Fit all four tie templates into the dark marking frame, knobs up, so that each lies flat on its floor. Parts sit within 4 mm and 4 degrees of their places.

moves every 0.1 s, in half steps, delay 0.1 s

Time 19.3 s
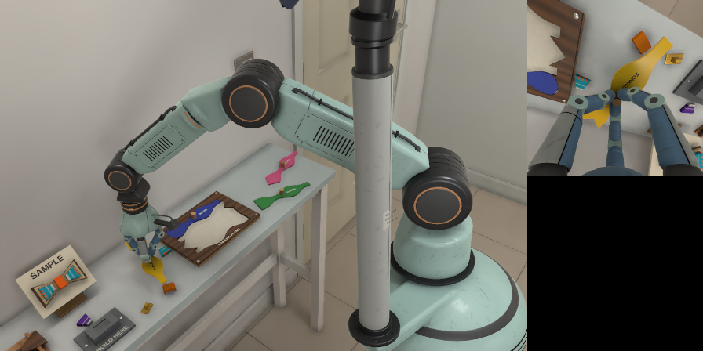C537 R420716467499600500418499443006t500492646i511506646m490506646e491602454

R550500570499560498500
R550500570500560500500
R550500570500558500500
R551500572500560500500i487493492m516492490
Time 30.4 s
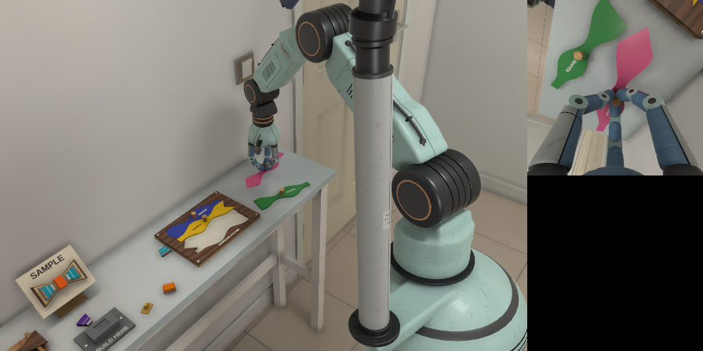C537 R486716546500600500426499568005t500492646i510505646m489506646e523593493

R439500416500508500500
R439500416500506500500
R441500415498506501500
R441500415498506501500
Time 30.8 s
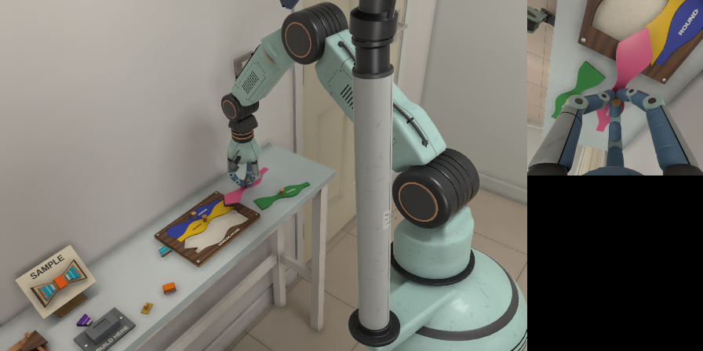C537 R471716525500600501431499572005t500492646i510505646m489506646e516590484

R441500415498506501500
R441500415499506502500
R442500419501506502500
R452502431500506500500
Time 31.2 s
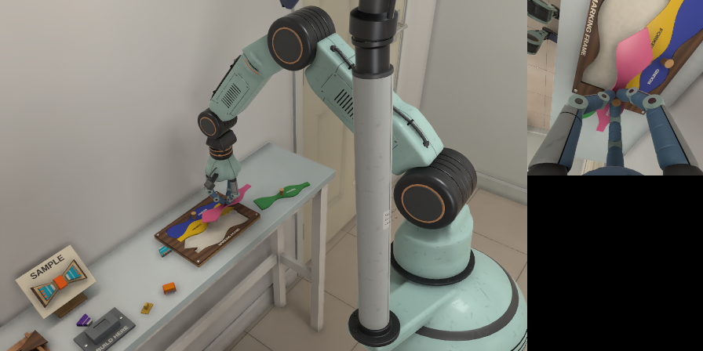C537 R459716509499600501434499575005t500492646i510505646m489506646e510589475

R463508446498506501500m521490486
R475518466
R486526481
R494526493500502500500
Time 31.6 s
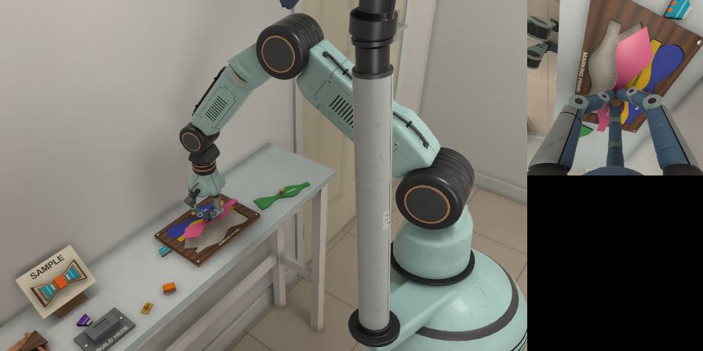C537 R452719498499600500436499577005t500492646i510505646m489507646e505592472

R499520498
R502512499
hold
hold
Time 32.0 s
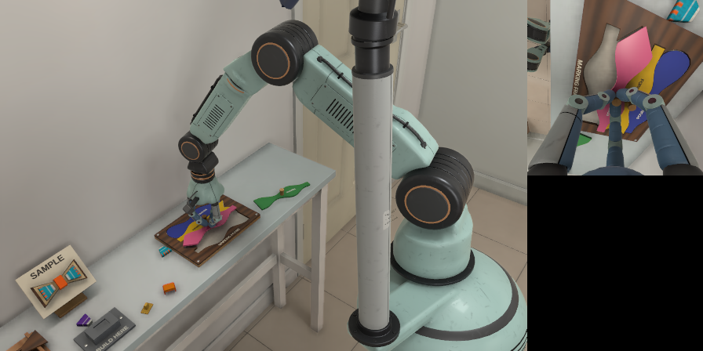C537 R452722498499600500437499578005t500492646i510505646m490507646e504594472

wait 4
R500502500
R501504498501500502500
R501508498
R500510500
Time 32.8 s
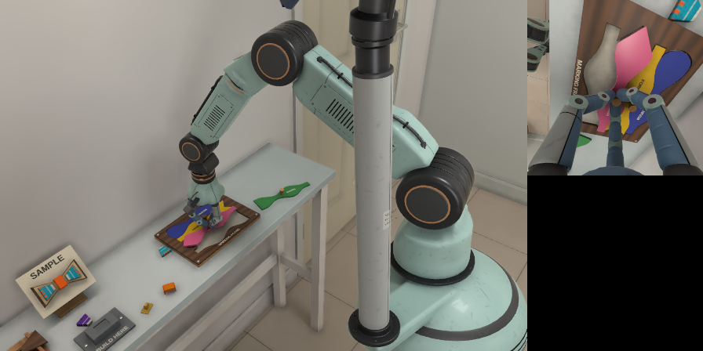C537 R452723497498600501437499578005t500492646i510505646m490507646e504594472

R499508502
R499504502
R500502500
hold
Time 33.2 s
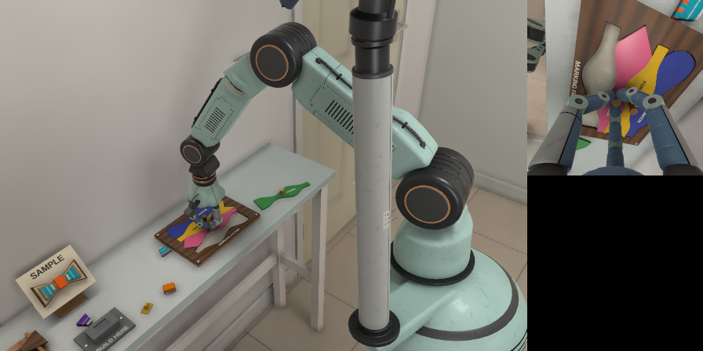C537 R452725498498600501437499578005t500492646i510505646m490507646e503595473

Rt500514492i479490486
hold
R500500500
hold
Rt500511494i484492490m516492490
Rt500504498i494497497m506497497
R500502500t500499500i501500500m499500500
Rt500497500i503501500m497501500
R500500500t500495500i504502500m496502500
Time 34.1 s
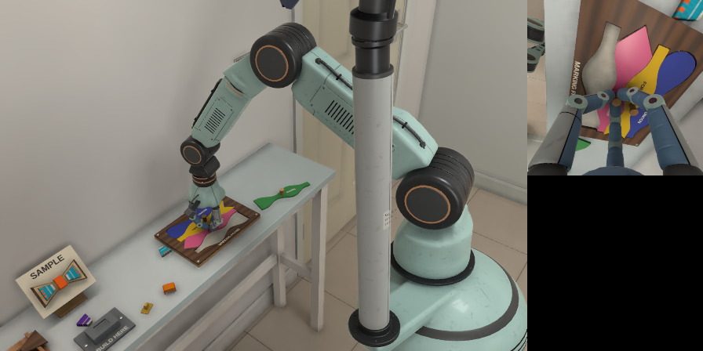C537 R452725498498600501437499578010t500490646i512506646m488507646e503595473

Rt500483500i512508500m487507500
Ri511507500m489506500
Rt500489500i508505500m493504500
Rt500497500
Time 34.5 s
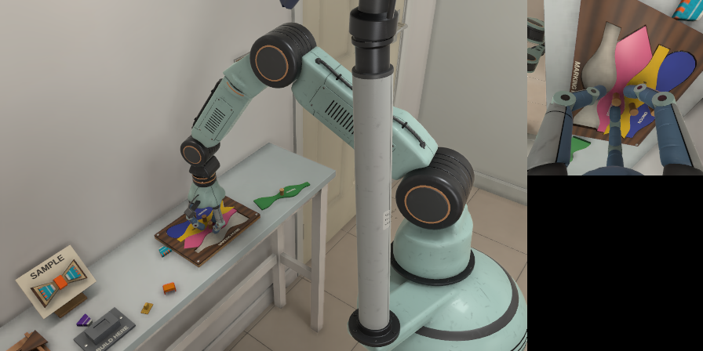C537 R452725498498600501437499578037t500474646i523513646m477513646e503595473

hold
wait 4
R500496500
R500482500
R500470500
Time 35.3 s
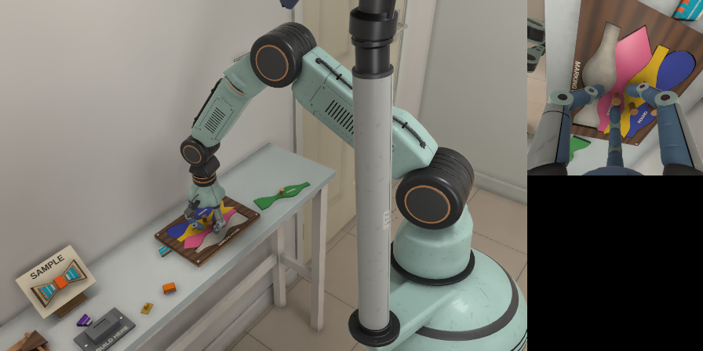C537 R452723498498600501437499578037t500474646i523513646m477513646e504594472

R507466504500504500500
R516468512499510498500
R530480524499518498500
R546496534498524501500
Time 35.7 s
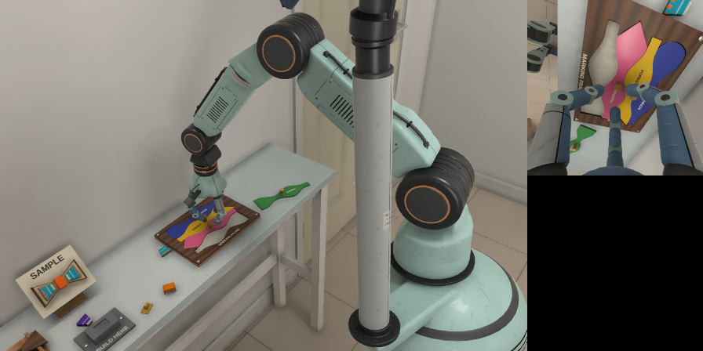C537 R457717501499600500445499584037t500474646i523513646m477513646e508589472

R562500546498528501500
R573500555499532498500
R579500560499532498500
R579500560500532500500
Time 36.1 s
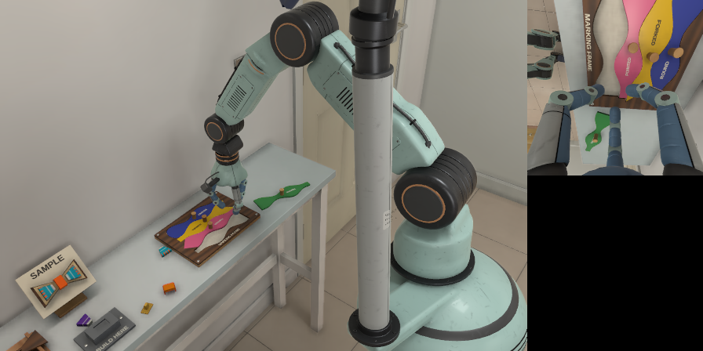C537 R471717512499600500463500593037t500474646i523513646m477513646e515586479

R578500558502532499500
R579500560501532498500
R577500561499532498500
R575500557499532498500
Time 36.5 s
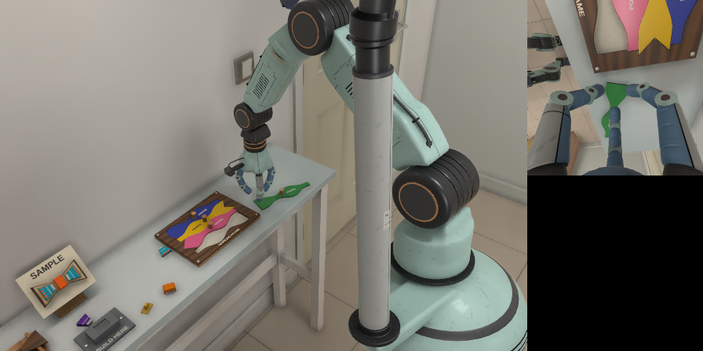C537 R490717526499600500491500600037t500474646i523513646m477513646e524585485

R564500547499528498500
R551502537499524498500
R532506524502518499500
R517512514502510499500
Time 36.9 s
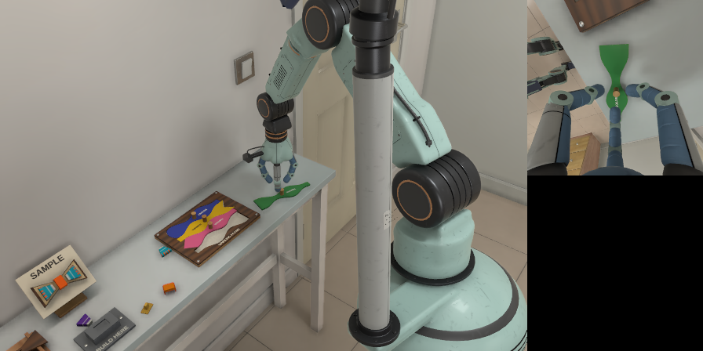C537 R500717533500600500506500600037t500474646i523513646m477513646e530585490

R506516505
R502518501499502498500
R500510500
R500504500
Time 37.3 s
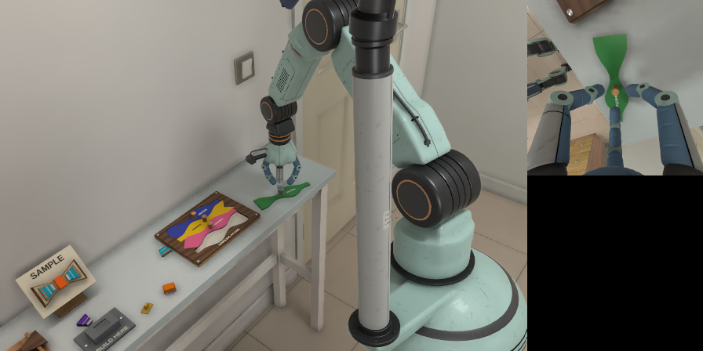C537 R500721534500600500508500600037t500474646i523513646m477513646e529587492

hold
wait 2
R498510501t500504500i497498500m503498500
R499520502
R499524502t500504500i497498500
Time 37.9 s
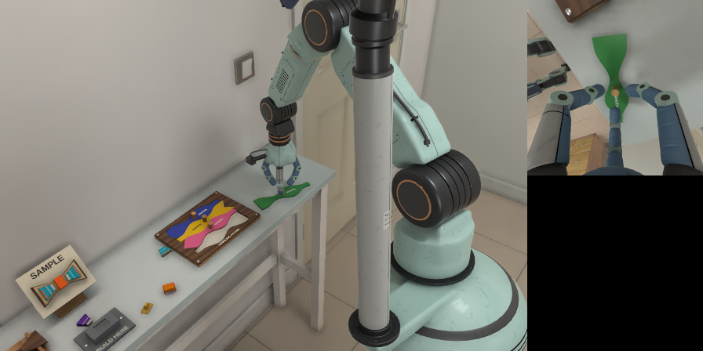C537 R500722534501600500508500600034t500476646i522513646m478512646e528589493

R499522502t500504500i496498500m503498500
R500516500t500504500m503498500
R500508500t500504500i496498500
Rt500504500i496498500m503498500
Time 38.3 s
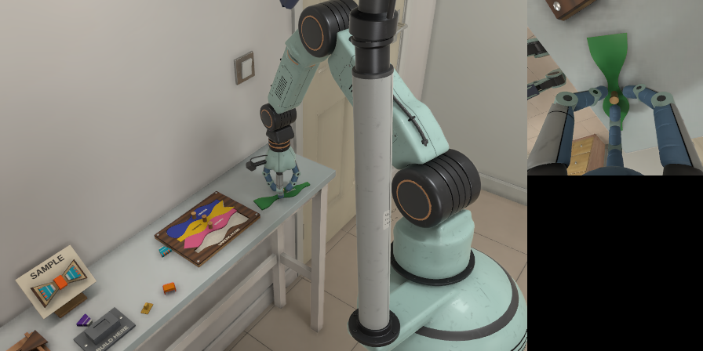C537 R500726534501600500508500600025t500481646i518510646m482510646e527591494

Rt500504500i496498500m503498500
Rt500504500i496498500m503498500
Rt500504500i496498500m503498500
Rt500504500i496498500m503498500
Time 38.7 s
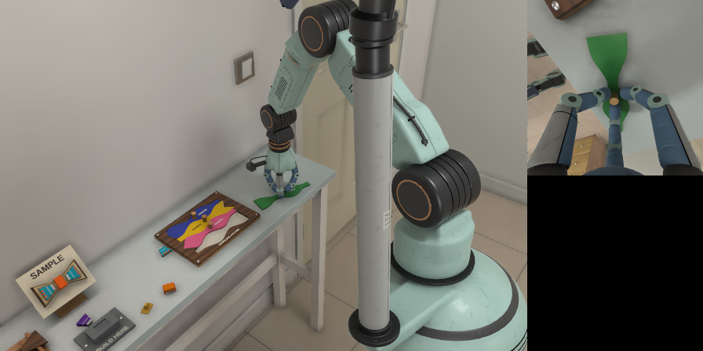C537 R500726534500600500508500600016t500485646i513508646m485508646e527591494

Rt500504500i496497500m504498500
Rt500504500i496497500
R500498500t500499500i496497500m500501500
R500486500t500505497i493496495m507496496
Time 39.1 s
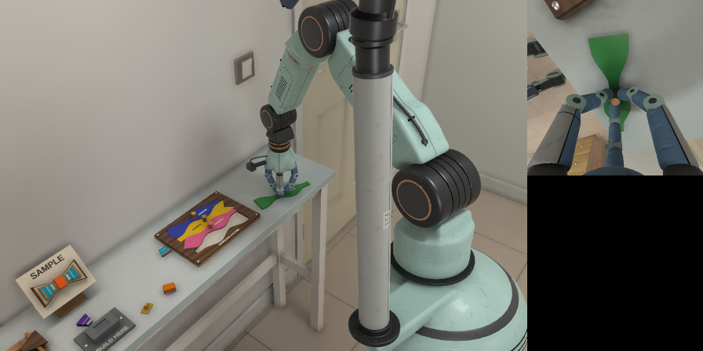C537 R500726534500600500508500600010t500489647i510506647m487507647e527591494

R500470500500498500500t500512493i485492490m515491491
R499456496500490500500
R496452493500480500500i488493492
R488464489500464500500i488493492
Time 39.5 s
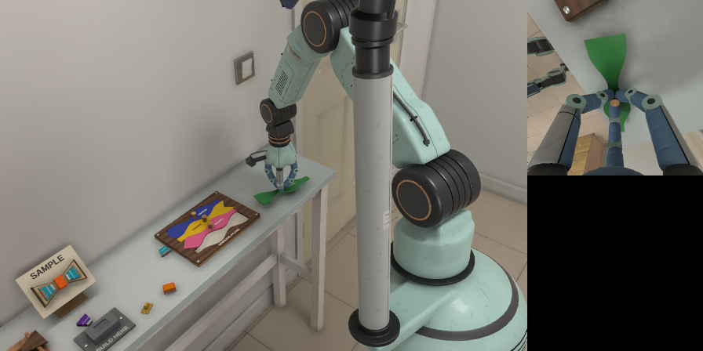C537 R500719534500600500503500600006t500490646i508505646m488506646e530585490

R483484484500452500500i487493492
R477494480500442500500t500511494m515491491
R474498476500438500500t500512494i486492491m516491490
R474500475500436500500t500513493i485492490m517490489
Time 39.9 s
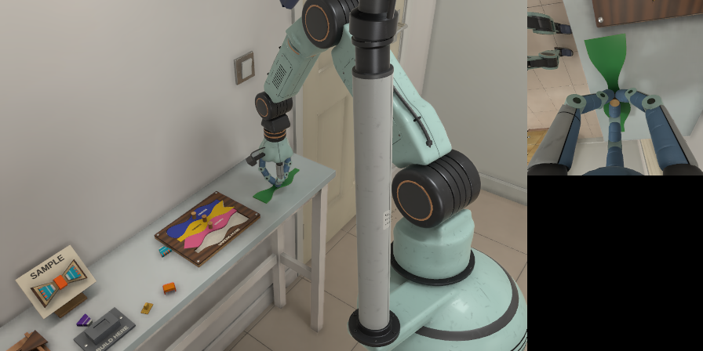C537 R496715530500600500465500594006t500490646i508505645m488506646e528584487

R474500475500438500500t500515492i483491488m519489487
R473500473500436500500i482490488m519488487
R473500473500438500500
R471500473500436500500
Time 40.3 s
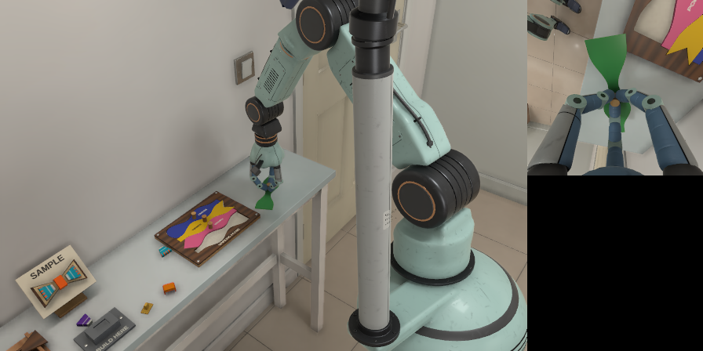C537 R490716524500600500426500567006t500491645i508505645m488506645e525583484

R474500475500436500500
R474500475498438501500
R473500473498436501500
R473500473500436500500
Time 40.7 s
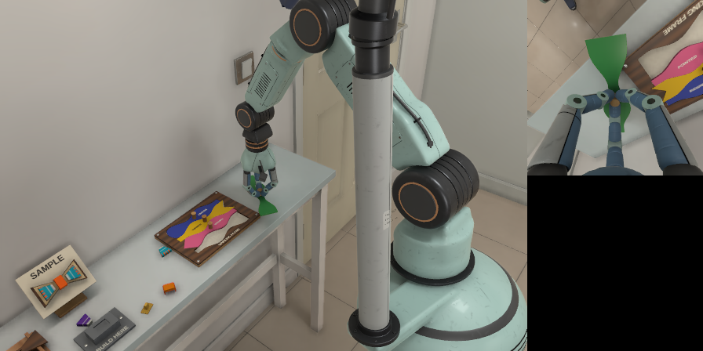C537 R483716517500600500402500518006t500491646i508505645m488506645e522583482

R474500475500438500500
R474500475500438500500
R474500475500438500500
R471498473500436500500
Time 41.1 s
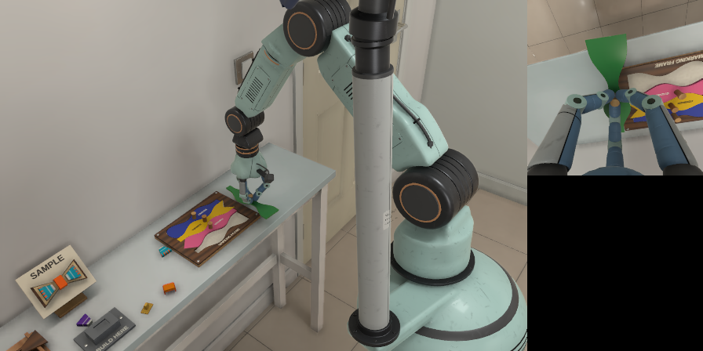C537 R478716512500600500403500476006t500491646i508505645m488506645e519584479

R474498475500436500500
R474500475500436500500
R473500473500438500500
R473500473500438500500
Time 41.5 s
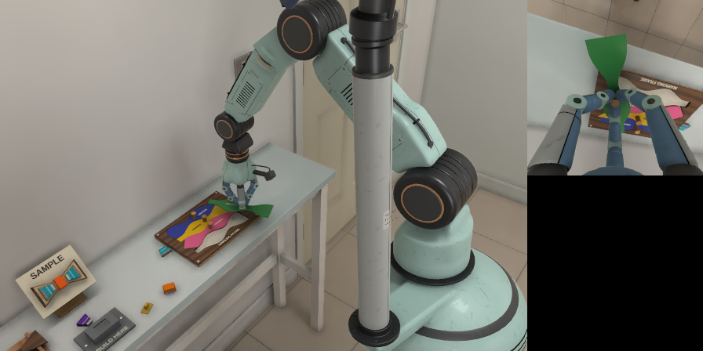C537 R472716507500600500426500433006t500491646i508505645m488506645e515584476

R473500473500436500500
R474500475500436500500
R474500475498436501500
R474500475498438501500
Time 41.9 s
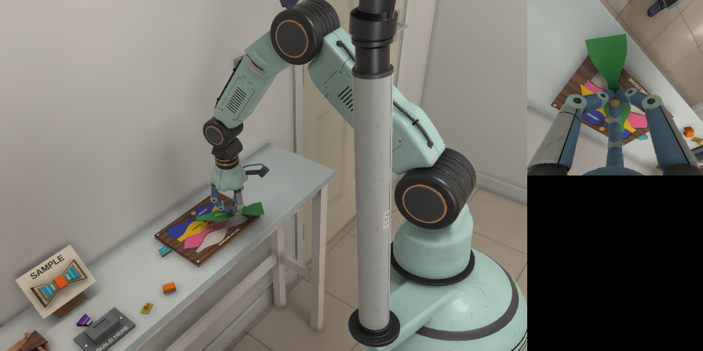C537 R466715501500600500466500406006t500491646i508505645m488506645e512585473

R474500475500438500500
R477504478501442502500
R482508482501452502500
R488518489500466500500
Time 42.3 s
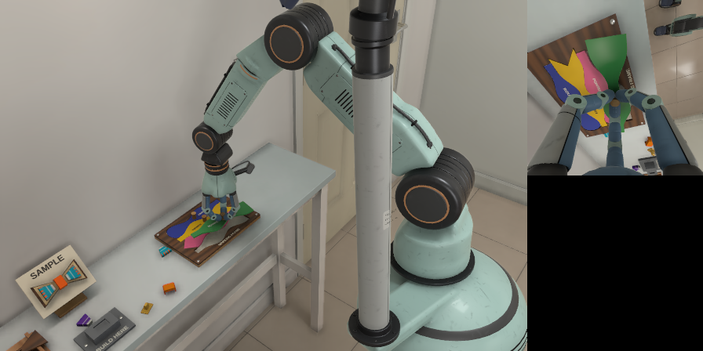C537 R460716496500600500510500400006t500491646i508505645m488506645e509586470

R494526495500480500500
R498526499500490500500
R499520498t499515491i482491488m519487486
R500512500
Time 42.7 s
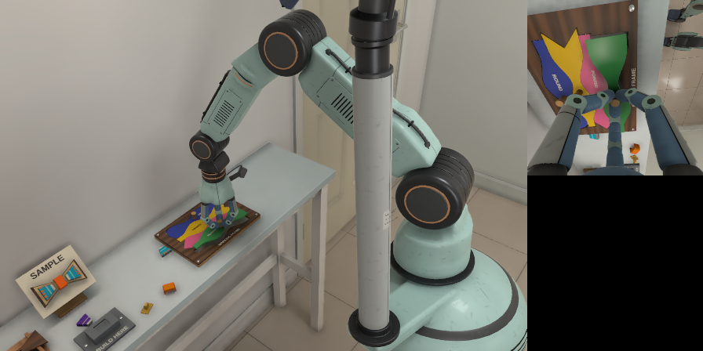C537 R459721495500600500524500403006t500491645i508505645m488506645e507590471

R500504500
hold
hold
hold
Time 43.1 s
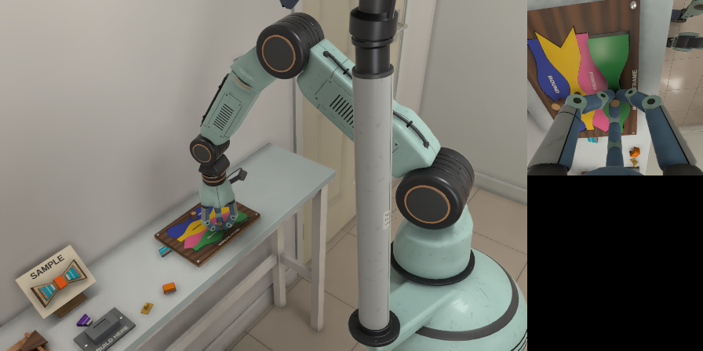C537 R459722495500600500524500403006t500491645i508505645m488506645e506590471

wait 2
R502502501
R505504503498500501500
R505508503
R502510501
R500508500
